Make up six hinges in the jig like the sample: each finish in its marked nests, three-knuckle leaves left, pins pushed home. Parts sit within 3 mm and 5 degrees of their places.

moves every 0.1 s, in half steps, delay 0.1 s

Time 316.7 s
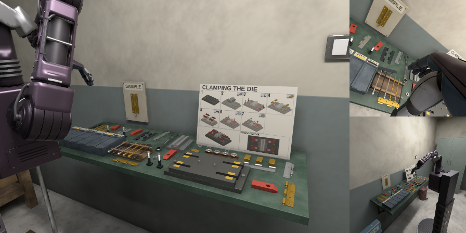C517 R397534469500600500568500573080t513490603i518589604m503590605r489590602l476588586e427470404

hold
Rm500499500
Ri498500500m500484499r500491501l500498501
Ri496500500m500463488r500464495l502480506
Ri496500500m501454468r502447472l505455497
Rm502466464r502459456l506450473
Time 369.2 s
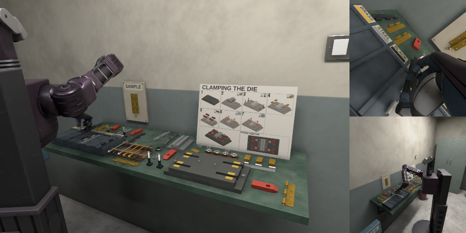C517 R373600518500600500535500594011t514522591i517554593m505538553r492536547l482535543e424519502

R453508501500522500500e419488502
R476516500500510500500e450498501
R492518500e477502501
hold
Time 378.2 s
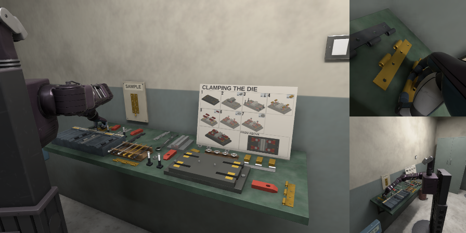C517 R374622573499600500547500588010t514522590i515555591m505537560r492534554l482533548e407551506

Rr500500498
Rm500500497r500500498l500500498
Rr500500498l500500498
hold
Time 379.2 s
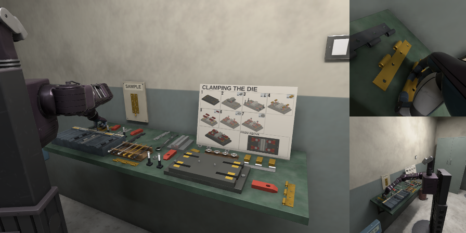C517 R374622573499600500547500588010t515523590i514555592m505537554r492535548l482534544e407551506

R499484499
R500480497t500510496i503487493
R500472497
R499462499
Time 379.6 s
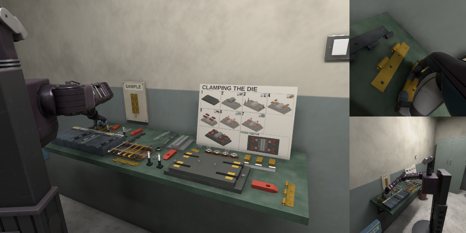C517 R374619573499600500547501588010t515523590i515555592m505538553r491536547l482535543e408550506

R499452499
R499444499
R499446499
R499456499
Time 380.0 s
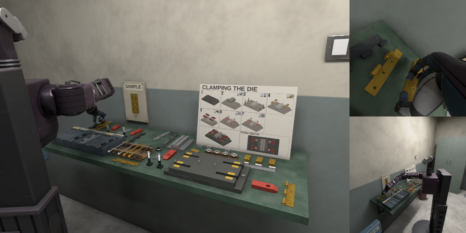C517 R374611573499600500547500588010t515523590i516555592m505538553r491536547l482535543e410545507

R500470497
hold
hold
hold
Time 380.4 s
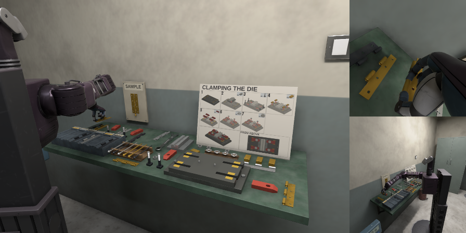C517 R374605573499600500547500588010t515523590i516555592m505538553r491536547l482535543e411541507

B500501500
B504507501
B511519502
B519534503
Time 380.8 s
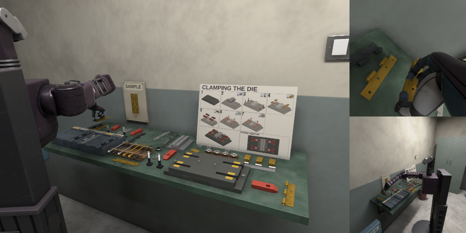C517 R373605574499600500547500588010t515523590i516555592m505538553r491536547l482535543e410541507

B525545504
B528551505
B528551505
B525546505
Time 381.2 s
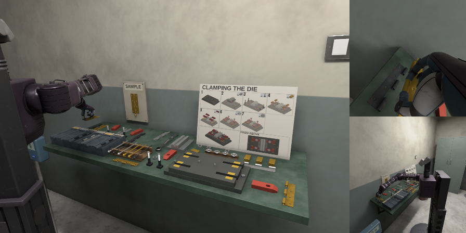C517 R351605584500600500546501589010t515523590i516555592m505538553r491536547l482535543e392541517

B521538504
B514526503
B506511501
Rt501510497i501487492
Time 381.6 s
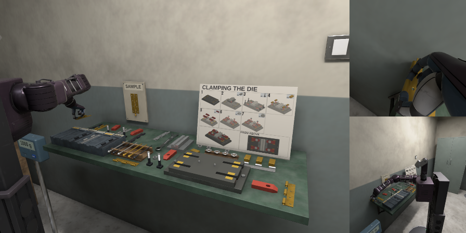C517 R335605592500600500545500589010t515523590i516555592m505538553r491536547l482535543e375541526

hold
hold
hold
hold
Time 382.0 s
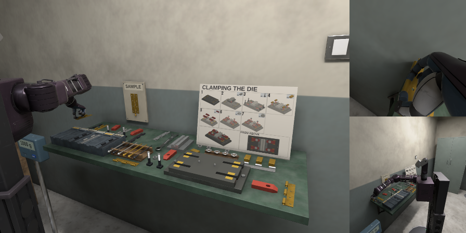C517 R337605591499600500545500589010t516523591i516554592m505538553r491536547l482535543e375541526

hold
hold
hold
hold
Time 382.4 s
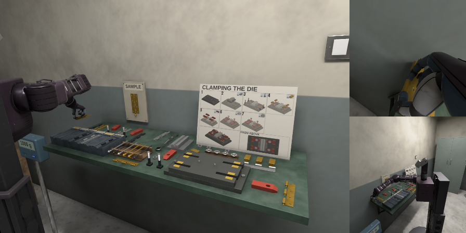C517 R336605591499600500545501589010t516523591i516554592m505538553r491536547l482535543e375541526

hold
R498492496
R498486493
R498480485
R497480473
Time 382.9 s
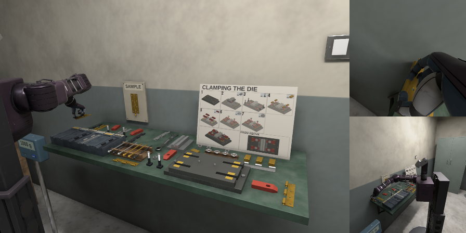C517 R336604591499600500545500589010t516523591i516554592m505538553r491536547l482535543e375540526

R498480458
R498480443e525462496
R495484422e520442494
R494486403500502500500e509422490
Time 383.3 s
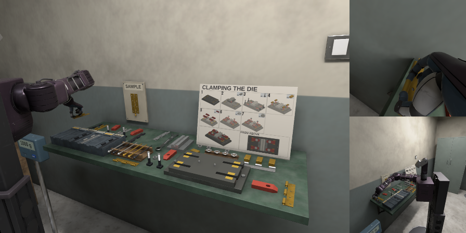C517 R336600583499600500545500589010t516523591i516554592m505538553r491536547l482535543e380536525

R495492387e504424487
R498496381499502499500e495426485
R498500381499502499500e492446488
R496500383e490462491
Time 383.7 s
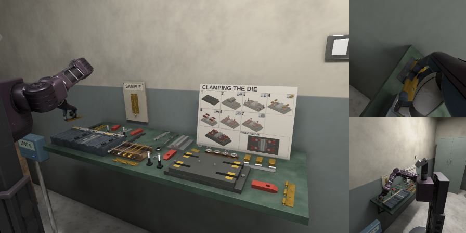C517 R336599562499600501545499589010t516523591i516554592m505538553r491536547l482535543e381522523

R495502387499502499500e478464491
R496504398e466466490
R495506417499502499500e461468492
R496508436e461476492
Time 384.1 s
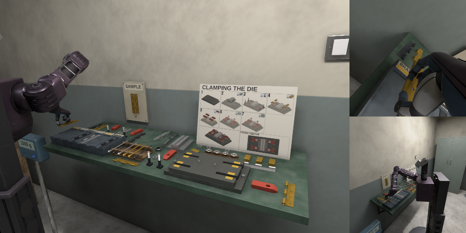C517 R336600542499600501546499589010t516523591i516554592m505538553r491536547l482535543e378514521

R497512456499502499500e470488497
R497512470
R498508485
R498504493499500499500
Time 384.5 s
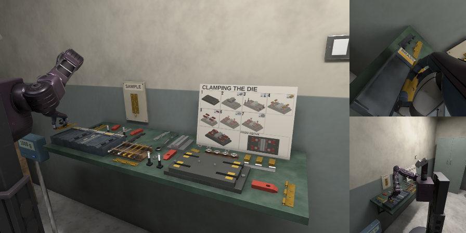C517 R335602534500600501547499588010t516523591i516554592m505538553r491536547l482535543e373512520

hold
hold
hold
R499502499
R497506500
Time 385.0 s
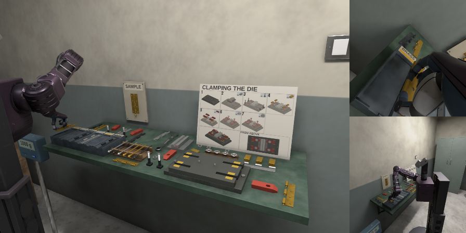C517 R335602534500600500547500588010t516523591i516554592m505538553r491536547l482535543e372512521

R494512500501500499500
R493516502
R493518502504500498500
R493518502
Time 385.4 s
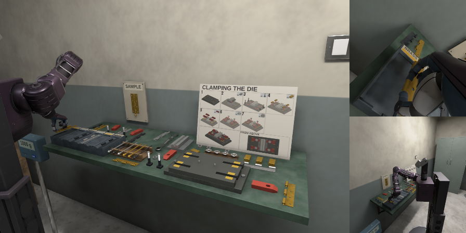C517 R335605534501600501547499588010t516523591i516554592m505538553r491536547l482535543e371514521

R492518503
R492518503
R490518502
R489516503
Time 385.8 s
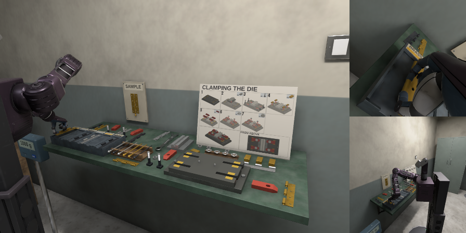C517 R333608535501600502547498588010t516523591i516554592m505538553r491536547l482535543e369517522

R492514503
R493514502
R494510500
R496508499t501510497i501487491
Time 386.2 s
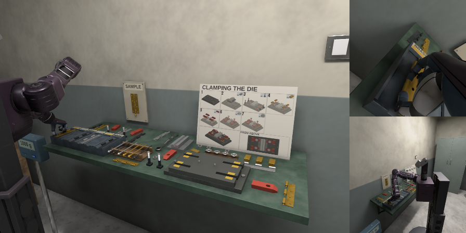C517 R332611536501600502547498588010t516523591i516554592m505538553r491536547l482535543e367520523

R500504497
R503502497
R505500494
hold
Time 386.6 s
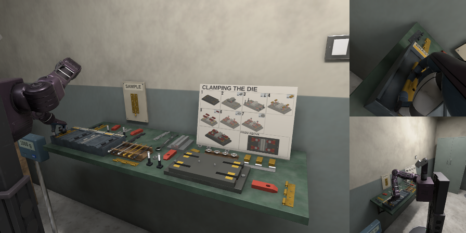C517 R332612536501600502547498588010t515523591i514554592m505538553r491536547l482535543e367521523

hold
R500500497
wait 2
Rt500505499i501493497
Rt500500501i500499500
Rt500498500i500502500
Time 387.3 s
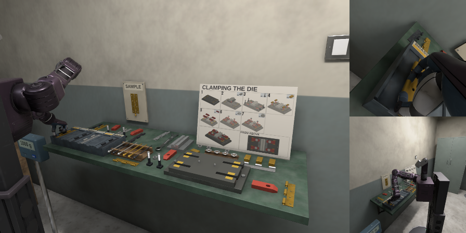C517 R332612535501600502547498588011t515523591i515554591m505538553r491536547l482535543e367521523

Rt500496501i500504500
hold
Rt499497500
R500500497i499501500
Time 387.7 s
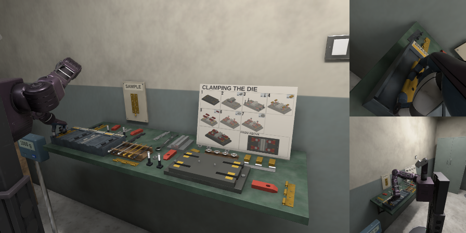C517 R333612535501600502547498588015t515520591i515558592m505538553r491536547l482535543e367521523

Rt499498500
R500498497e494494497
R501492499i499501500
R503486500
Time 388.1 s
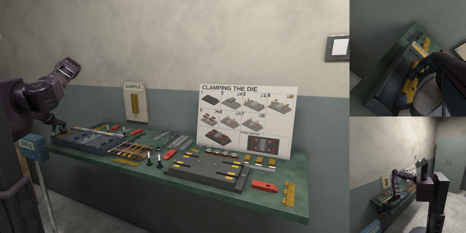C517 R333612535501600502547498588017t515518591i514558591m505538553r491536547l482535543e367521523

R503480503
R508480512500494500500t500501500m500499503r500500501l500499503
R517482523500484500500m500500505r500498505
R529484540500470500500m500500505l500498505
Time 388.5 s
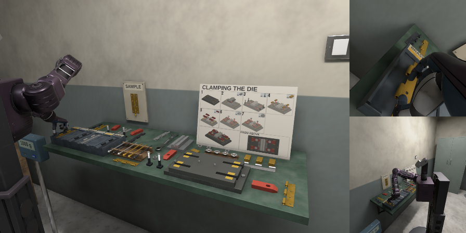C517 R334609537501600502545498589017t515518591i514559591m505537555r491535548l482534544e368518522

R539486552500456500500m500500505r500500502e593494493
R548490563500444500500t499501500m500499504r500500502l500500502e620508488
R552494567500436500500m500499503r500499502l501500501e641526480
R555496570500432500500r500499503l501500501e639540470
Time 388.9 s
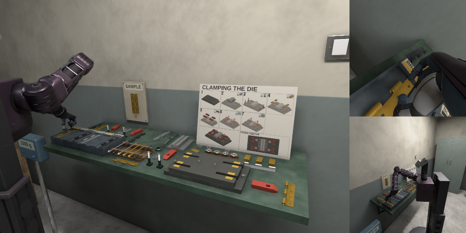C517 R341606547501600501517498599016t514519591i514559591m505537561r491534553l482533548e384517521

R557496571500432500500m500500501r500500502l500500501e630544462
R555498573500432500500l500500501e603540462
R555500573500432500500l500500501e578532466
R550498567500438500500e546518477
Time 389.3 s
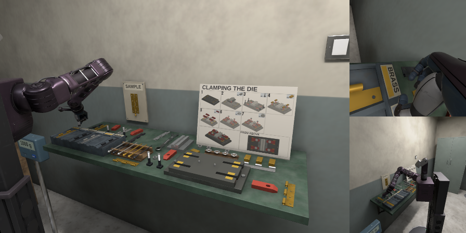C517 R352606561501600501472500596015t514520591i514559591m505536562r492533555l482533549e407524515

R539500552500450500500e518504489
R530498541501460501500e500498500
R524498536501466501500e499502501
R526500540503466500500e513534498
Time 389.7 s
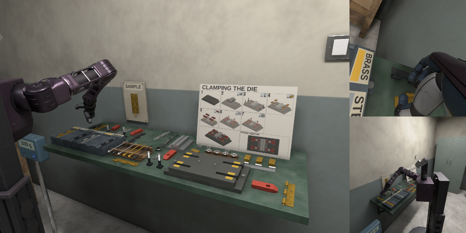C517 R360606571500600500443500582015t514520591i514559591m505537562r492534555l482533550e412525513

R527504541501462499500e525578496
R530506541500458500500e525602496
R534510540500456500500
R534516540500456500500
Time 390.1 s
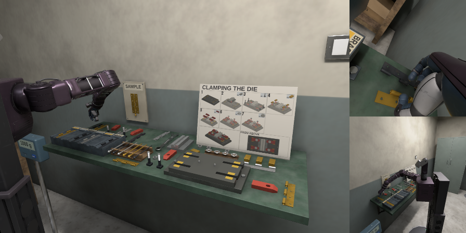C517 R365607579500600500425500566015t514520591i514559591m505537562r492534555l482533550e415537513

R526522534501462499500
R517526523501472499500
R508522512501484499500
R503512503501492499500
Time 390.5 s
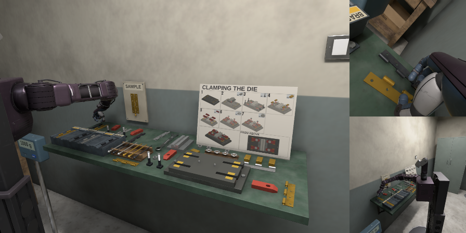C517 R370612586500600500412500548015t514520591i514559591m505537562r492534555l482533550e410549515

hold
hold
hold
R499498499500500500500e501514499
Re503528494
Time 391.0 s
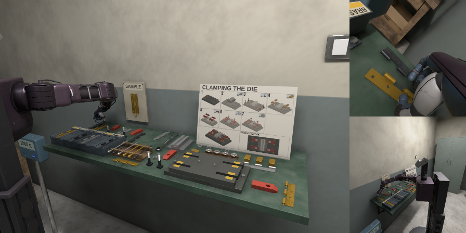C517 R370613586500600500411500546015t514520591i514559591m505537562r492534555l482533550e409551516

Re502538491
Re500538492
Re497538492
R496498499e491540495
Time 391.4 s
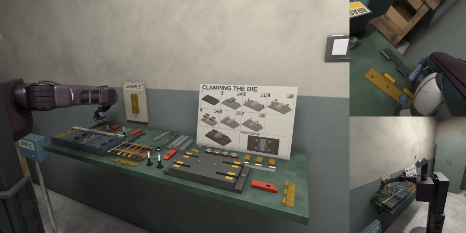C517 R370613586500600500411500546015t514520591i514559591m505537562r492534555l482533550e409557515

Re490540493
Re487538493
Re484538494
Re481538494
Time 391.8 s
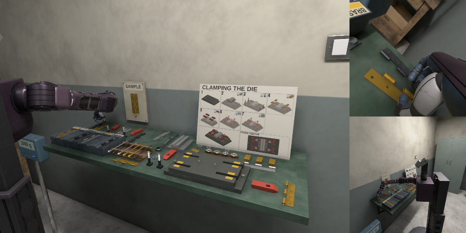C517 R370613586500600500411500546015t514520591i514559591m505537562r492534555l482533550e407564513

Re477538495
Re473536497
hold
hold
